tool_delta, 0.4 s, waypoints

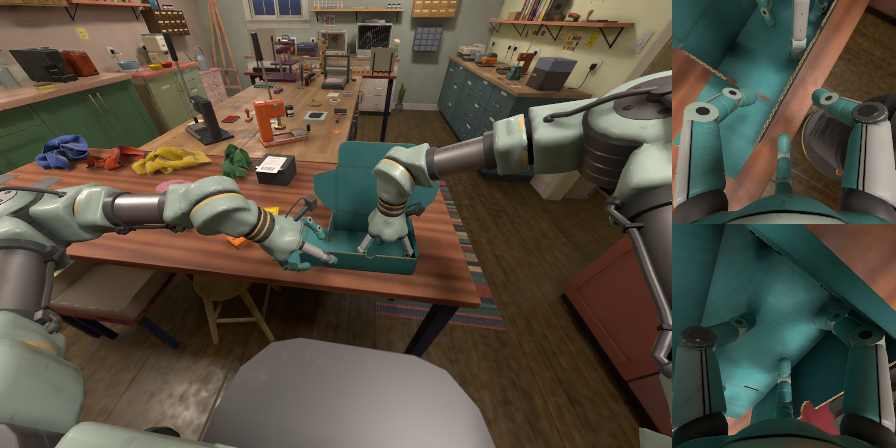R 118 453 376, 0 100 -1, -7 0 -100, 72, tips 0 -44 147, 39 22 147, -37 22 146. L -39 394 328, 60 76 25, 68 -32 -66, 71, tips 0 44 147, 38 -21 146, -38 -22 147. Base. Camera 470, 0 68 73, 100 0 0

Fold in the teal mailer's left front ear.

R500501517500500500501t500500500i494501501m493501502 L529470510492499508500t500500500i500500500m500500500 B500500500
